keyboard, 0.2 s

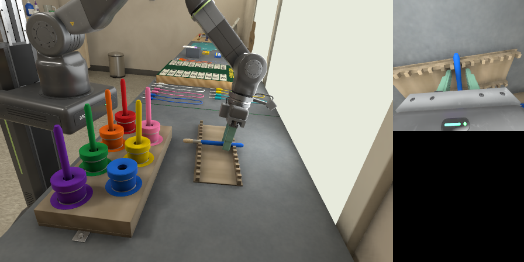R 111 357 628, -18 97 -15, -4 -16 -99, 34. Camera 382, 3 46 89, 100 -7 0

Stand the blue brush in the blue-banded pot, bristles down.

> x34
